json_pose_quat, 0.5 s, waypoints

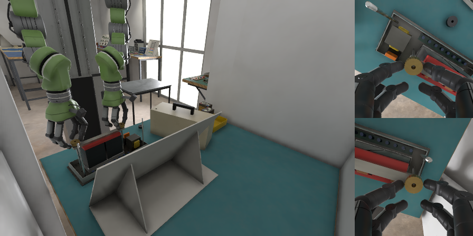R 471 -235 140, 0 0 -100, 39 -92 0, 29, tips 19 -22 146, 18 23 146, -18 18 145, -18 -18 145. L 461 -59 140, 0 0 -100, 55 -84 0, 28, tips 18 21 145, 18 -23 146, -18 -16 144, -18 16 143. Base. Camera 1054 -349 494, -59 67 -45, 72 69 7
{"right": {"position": [0.471, -0.235, 0.140], "rotation": [0.000, 0.980, 0.198, 0.000], "gripper": 0.029, "thumb": [0.019, -0.022, 0.146], "index": [0.018, 0.023, 0.146], "middle": [-0.018, 0.018, 0.145], "ring": [-0.018, -0.018, 0.145]}, "left": {"position": [0.461, -0.059, 0.140], "rotation": [0.002, -0.959, -0.285, 0.000], "gripper": 0.028, "thumb": [0.018, 0.021, 0.145], "index": [0.018, -0.023, 0.146], "middle": [-0.018, -0.016, 0.144], "ring": [-0.018, 0.016, 0.143]}, "base": [0.000, 0.000, 0.000]}

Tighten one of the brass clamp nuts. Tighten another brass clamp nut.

{"right": {"position": [0.471, -0.234, 0.140], "rotation": [0.001, 0.980, 0.197, 0.000], "gripper": 0.025, "thumb": [0.019, -0.018, 0.147], "index": [0.018, 0.019, 0.146], "middle": [-0.018, 0.019, 0.147], "ring": [-0.018, -0.019, 0.147]}, "left": {"position": [0.461, -0.059, 0.141], "rotation": [0.001, -0.959, -0.283, 0.000], "gripper": 0.025, "thumb": [0.019, 0.019, 0.146], "index": [0.018, -0.019, 0.146], "middle": [-0.018, -0.018, 0.147], "ring": [-0.018, 0.019, 0.146]}}
